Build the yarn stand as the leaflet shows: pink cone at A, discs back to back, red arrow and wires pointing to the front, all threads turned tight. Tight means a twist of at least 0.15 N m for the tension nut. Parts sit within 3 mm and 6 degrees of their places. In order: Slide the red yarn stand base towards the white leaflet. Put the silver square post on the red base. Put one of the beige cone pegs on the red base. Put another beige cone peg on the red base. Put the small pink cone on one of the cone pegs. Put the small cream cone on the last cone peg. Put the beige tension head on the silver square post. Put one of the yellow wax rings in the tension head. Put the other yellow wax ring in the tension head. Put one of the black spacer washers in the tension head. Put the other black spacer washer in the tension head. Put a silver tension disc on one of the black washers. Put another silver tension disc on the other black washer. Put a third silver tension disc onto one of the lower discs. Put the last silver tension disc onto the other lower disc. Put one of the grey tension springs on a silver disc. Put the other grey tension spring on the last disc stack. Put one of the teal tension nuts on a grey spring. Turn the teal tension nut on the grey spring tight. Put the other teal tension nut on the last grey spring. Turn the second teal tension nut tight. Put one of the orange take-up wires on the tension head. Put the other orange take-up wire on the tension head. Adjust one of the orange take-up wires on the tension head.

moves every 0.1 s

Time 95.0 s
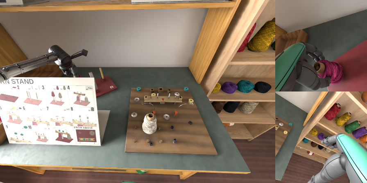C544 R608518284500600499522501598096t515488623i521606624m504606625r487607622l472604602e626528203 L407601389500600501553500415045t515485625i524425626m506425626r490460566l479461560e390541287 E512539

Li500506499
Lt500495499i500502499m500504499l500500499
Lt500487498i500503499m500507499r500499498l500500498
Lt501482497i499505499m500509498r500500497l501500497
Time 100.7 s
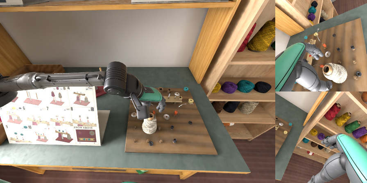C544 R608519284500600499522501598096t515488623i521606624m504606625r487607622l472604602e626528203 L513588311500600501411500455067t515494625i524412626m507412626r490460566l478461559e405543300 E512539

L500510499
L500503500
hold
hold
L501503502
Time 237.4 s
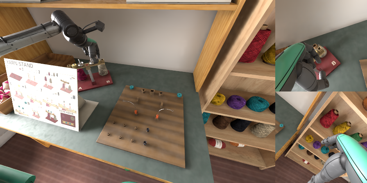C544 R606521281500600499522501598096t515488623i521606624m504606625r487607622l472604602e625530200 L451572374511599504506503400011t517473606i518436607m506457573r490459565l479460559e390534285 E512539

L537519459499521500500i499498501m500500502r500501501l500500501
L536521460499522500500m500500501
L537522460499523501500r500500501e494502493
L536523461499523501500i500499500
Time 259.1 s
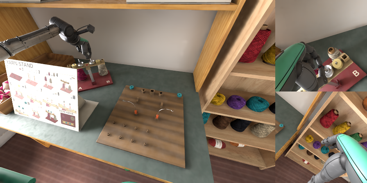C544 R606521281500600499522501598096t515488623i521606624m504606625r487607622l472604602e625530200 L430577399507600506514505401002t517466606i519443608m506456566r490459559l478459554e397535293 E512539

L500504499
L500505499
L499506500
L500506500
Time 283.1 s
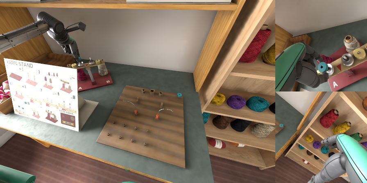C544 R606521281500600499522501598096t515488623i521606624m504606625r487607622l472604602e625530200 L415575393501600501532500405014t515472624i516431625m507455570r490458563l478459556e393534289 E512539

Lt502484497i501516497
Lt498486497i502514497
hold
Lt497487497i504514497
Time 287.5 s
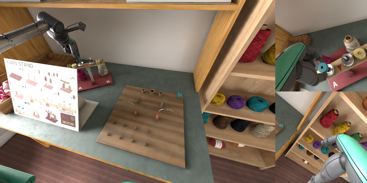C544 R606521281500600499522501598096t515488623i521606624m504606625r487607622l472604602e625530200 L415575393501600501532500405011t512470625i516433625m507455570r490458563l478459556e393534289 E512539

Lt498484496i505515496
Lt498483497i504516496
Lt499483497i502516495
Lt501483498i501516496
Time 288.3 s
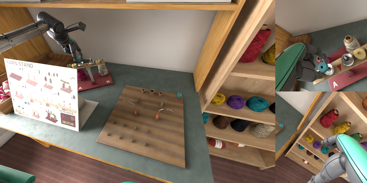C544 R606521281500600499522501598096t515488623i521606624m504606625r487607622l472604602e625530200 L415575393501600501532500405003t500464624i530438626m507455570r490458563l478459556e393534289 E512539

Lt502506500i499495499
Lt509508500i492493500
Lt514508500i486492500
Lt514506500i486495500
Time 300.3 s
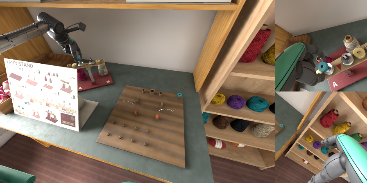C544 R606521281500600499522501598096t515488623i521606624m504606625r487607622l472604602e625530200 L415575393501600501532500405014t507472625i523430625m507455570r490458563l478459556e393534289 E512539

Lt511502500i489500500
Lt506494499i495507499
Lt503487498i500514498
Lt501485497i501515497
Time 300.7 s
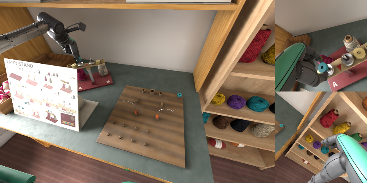C544 R606521281500600499522501598096t515488623i521606624m504606625r487607622l472604602e625530200 L415575393501600501532500405011t515470624i515433625m507455570r490458563l478459556e393534289 E512539

Lt498487497i502514497
Lt497487496i503514496
Lt497486496i504514496
Lt497485497i504515496
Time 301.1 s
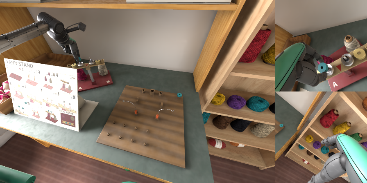C544 R606521281500600499522501598096t515488623i521606624m504606625r487607622l472604602e625530200 L415575393501600501532500405010t511470624i518433625m507455570r490458563l478459556e393534289 E512539

Lt498484497i505515496
Lt498483497i504515496
Lt500483497i503516496
Lt502483498i500516496
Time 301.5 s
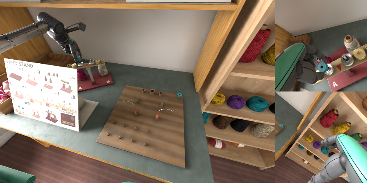C544 R606521281500600499522501598096t515488623i521606624m504606625r487607622l472604602e625530200 L415575393501600501532500405004t503465624i527437625m507455570r490458563l478459556e393534289 E512539

hold
L500500500t497500500i503501500
Lt496503500i504498500
Lt498505500i503497499
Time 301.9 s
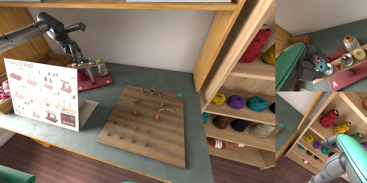C544 R606521281500600499522501598096t515488623i521606624m504606625r487607622l472604602e625530200 L415575393501600501532500405003t498465624i531438625m507455570r490458563l478459556e393534289 E512539

Lt503507500i498494499
Lt510508500i490492500
Lt515508500i486493500
Lt513504500i487497500
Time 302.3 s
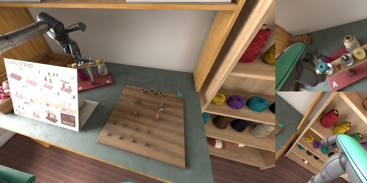C544 R606521281500600499522501598096t515488623i521606624m504606625r487607622l472604602e625530200 L415575393501600501532500405016t510473625i520429625m507455570r490458563l478459556e393534289 E512539

Lt509497499i493504499
Lt504489498i498511499
Lt502485497i501515498
Lt498487497i502514497
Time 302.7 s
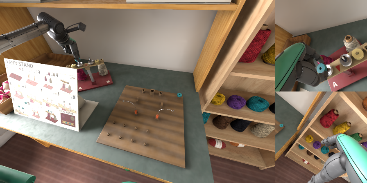C544 R606521281500600499522501598096t515488623i521606624m504606625r487607622l472604602e625530200 L415575393501600501532500405010t516469624i516434625m507455570r490458563l478459556e393534289 E512539

Lt497488497
Lt497487497i503513496
Lt497487497i504513496
Lt497486497i504513496
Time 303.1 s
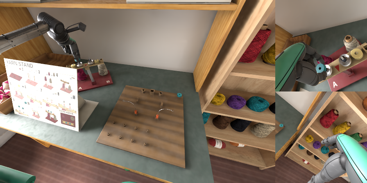C544 R606521281500600499522501598096t515488623i521606624m504606625r487607622l472604602e625530200 L415575393501600501532500405007t511468624i519436625m507455570r490458563l478459556e393534289 E512539

Lt498485497i504513496
Lt499485497i503513496
Lt500485498i502513497
Lt501486498i500513497
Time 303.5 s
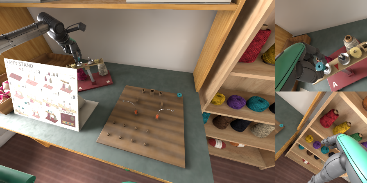C544 R606521281500600499522501598096t515488623i521606624m504606625r487607622l472604602e625530200 L415575393501600501532500405000t505461624i525443624m507455570r490458563l478459556e393534289 E512539

Lt495501501i504499501
Lt493507501i507491502
Lt493509500i508488502
Lt499507500i502492501
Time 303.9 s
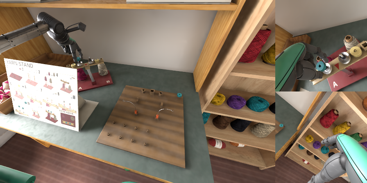C544 R606521281500600499522501598096t515488623i521606624m504606625r487607622l472604602e625530200 L415575393501600501532500405004t498465624i532437625m507455570r490458563l478459556e393534289 E512539

Lt507509500i494492500
Lt513509500i486492500
Lt515507500i485494500
L500500500t510500499i490501500
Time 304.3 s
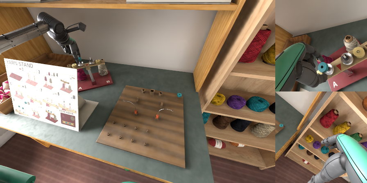C544 R606521281500600499522501598096t515488623i521606624m504606625r487607622l472604602e625530200 L415575393501600501532500405017t510474625i519429625m507455570r490458563l478459556e393534289 E512539

Lt505492499i496509499
Lt502485497i500515497
Lt499485497i502515497
Lt498487497
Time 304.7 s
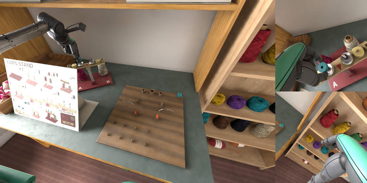C544 R606521281500600499522501598096t515488623i521606624m504606625r487607622l472604602e625530200 L415575393501600501532500405011t514470624i515433625m507455570r490458563l478459556e393534289 E512539

Lt498487497i504514497
Lt498486496i504514496
Lt497485497i504515496
Lt498484497i504515496
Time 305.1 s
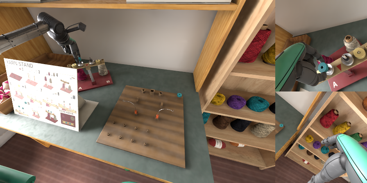C544 R606521281500600499522501598096t515488623i521606624m504606625r487607622l472604602e625530200 L415575393501600501532500405010t509469625i520434625m507455570r490458563l478459556e393534289 E512539

Lt498483497i503516496
Lt500483497i502516496
Lt502483498i501516496
Lt497497500i504503499
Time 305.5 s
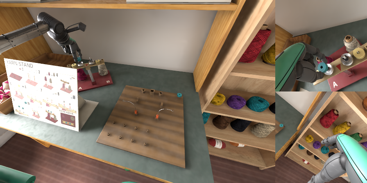C544 R606521281500600499522501598096t515488623i521606624m504606625r487607622l472604602e625530200 L415575393501600501532500405004t502465624i527438626m507455570r490458563l478459556e393534289 E512539

Lt497500500i504500500
Lt496503500i504498500
Lt499504500i502497500
Lt505507500i496494500
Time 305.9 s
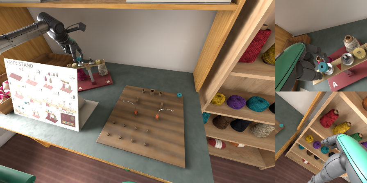C544 R606521281500600499522501598096t515488623i521606624m504606625r487607622l472604602e625530200 L415575393501600501532500405006t498467625i532436625m507455570r490458563l478459556e393534289 E512539

Lt512508500i489492500
Lt515507500i485493500
Lt512503500i488498500
Lt507495499i494505499
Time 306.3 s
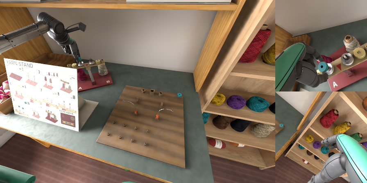C544 R606521281500600499522501598096t515488623i521606624m504606625r487607622l472604602e625530200 L415575393501600501532500405017t514474625i516429625m507455570r490458563l478459556e393534289 E512539

Lt503488498i499513498
Lt502484497i501516497
Lt498487497i502514497
hold
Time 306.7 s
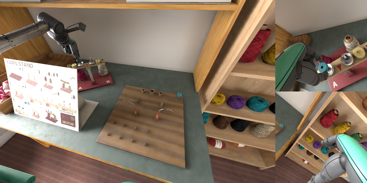C544 R606521281500600499522501598096t515488623i521606624m504606625r487607622l472604602e625530200 L415575393501600501532500405011t514470625i516433625m507455570r490458563l478459556e393534289 E512539

Lt497486496i504514496
Lt497486496i504515496
Lt497485497i504515496
Lt498484497i504515496
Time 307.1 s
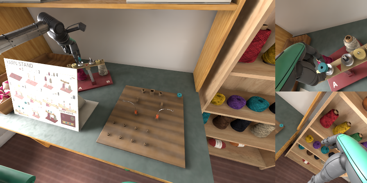C544 R606521281500600499522501598096t515488623i521606624m504606625r487607622l472604602e625530200 L415575393501600501532500405009t508469624i521434626m507455570r490458563l478459556e393534289 E512539

Lt499483497i503516496
Lt501483498
Lt503484498i499515496
Lt497499500i503502499
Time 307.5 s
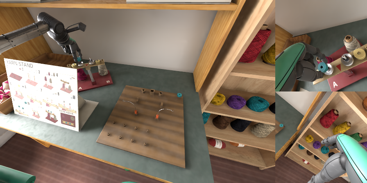C544 R606521281500600499522501598096t515488623i521606624m504606625r487607622l472604602e625530200 L415575393501600501532500405002t501464624i528438626m507455570r490458563l478459556e393534289 E512539

Lt496502500i505499500
Lt497504500i503497500
Lt502506500i499495500
Lt509508500i492492500
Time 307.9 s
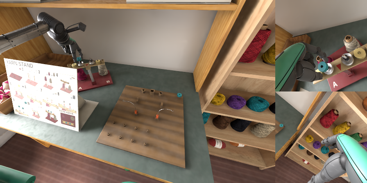C544 R606521281500600499522501598096t515488623i521606624m504606625r487607622l472604602e625530200 L415575393501600501532500405008t500468625i530434625m507455570r490458563l478459556e393534289 E512539

Lt515508500i486493500
Lt514506500i486495500
Lt509499499i491502499
Lt504490498i497510498
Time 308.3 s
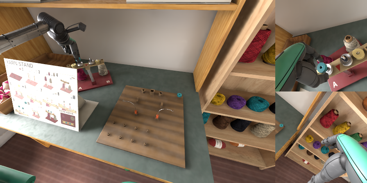C544 R606521281500600499522501598096t515488623i521606624m504606625r487607622l472604602e625530200 L415575393501600501532500405016t515473624i515430625m507455570r490458563l478459556e393534289 E512539

Lt502484497i501516497
Lt498486497i502515497
hold
Lt497487497i503514497
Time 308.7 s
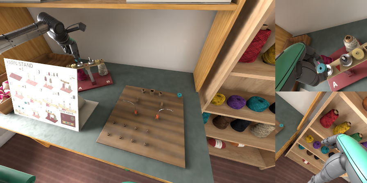C544 R606521281500600499522501598096t515488623i521606624m504606625r487607622l472604602e625530200 L415575393501600501532500405010t513470624i516433625m507455570r490458563l478459556e393534289 E512539

Lt497486496i504514496
Lt497485497i505514496
Lt498484497i505515496
Lt499484497
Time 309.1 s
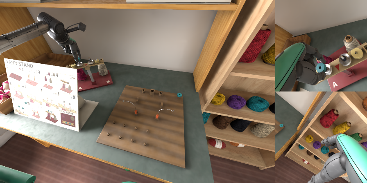C544 R606521281500600499522501598096t515488623i521606624m504606625r487607622l472604602e625530200 L415575393501600501532500405007t508467624i522436625m507455570r490458563l478459556e393534289 E512539

Lt500484497i502514496
Lt502485498i500513496
Lt496500500i504501500
Lt495504501i505497501
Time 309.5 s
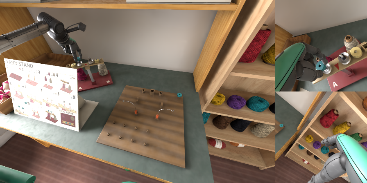C544 R606521281500600499522501598096t515488623i521606624m504606625r487607622l472604602e625530200 L415575393501600501532500405000t502461624i527441624m507455570r490458563l478459556e393534289 E512539

Lt495506501i505495501
Lt499506500i502494500
Lt506507500i495493500
Lt513508500i488492500
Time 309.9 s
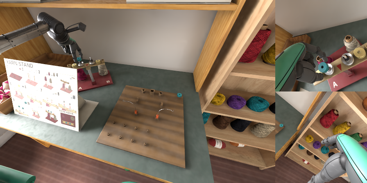C544 R606521281500600499522501598096t515488623i521606624m504606625r487607622l472604602e625530200 L415575393501600501532500405010t502470625i528433625m507455570r490458563l478459556e393534289 E512539

Lt515507500i485494500
Lt511502500i489499500
Lt506494499i495507499
Lt503486497i500514498
